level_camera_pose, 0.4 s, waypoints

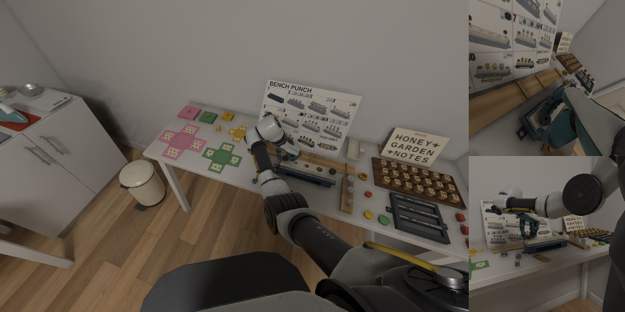R 227 634 515, -1 100 0, 100 1 6, 35, tips 15 22 124, 24 71 125, 6 72 125, -10 41 60, -21 41 54. Base. Camera 1517, 0 77 64, 100 0 0
R557659379499600500600501506035t500500500i500500500m500500500r500500500l500500500 B500500500

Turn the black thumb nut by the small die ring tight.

R557659379500600500556500583032t500502500i499499501m500499500r500500503l500499505
